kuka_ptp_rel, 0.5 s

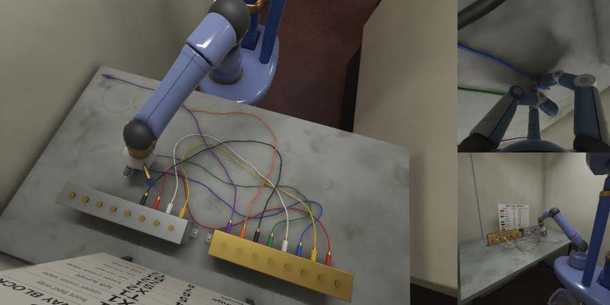R joints -25 39 -46 89 9 52 60, 588 -138 6, 11 -36 -93, 22 -90 37, 29, tips 0 28 101, 18 10 132, -17 10 133. Torso joints 398. Base. Camera 701 199 676, -34 -9 -94, -30 96 2

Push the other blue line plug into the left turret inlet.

PTP_REL {A1 0.16, A2 0.58, A3 0.33, A4 0.51, A5 0.31, A6 -1.01, A7 0.06}
GRIP(28.9)
SET_thumb({thumb_x 0.0, thumb_y -0.3, thumb_z -2.2})
